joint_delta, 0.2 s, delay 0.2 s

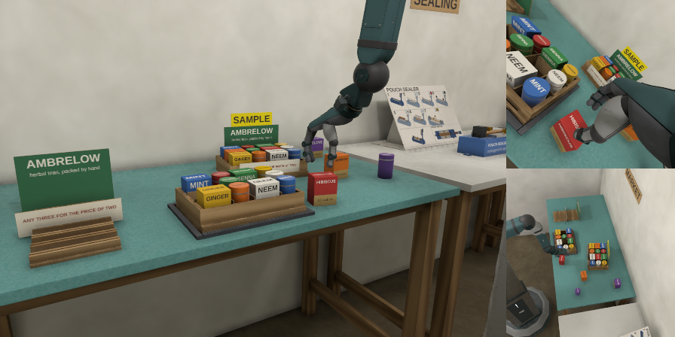R joints 101 73 99 -29 6, -29 -532 113, 6 -2 -100, -27 -96 1, 51, tips 15 13 125, 21 80 125, 4 80 125. Torso joints 917. Base. Camera 792 -122 322, -77 -58 -25, -60 80 0

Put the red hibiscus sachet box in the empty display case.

R501500499501499500t500500500i500500500m500500500 B580494412
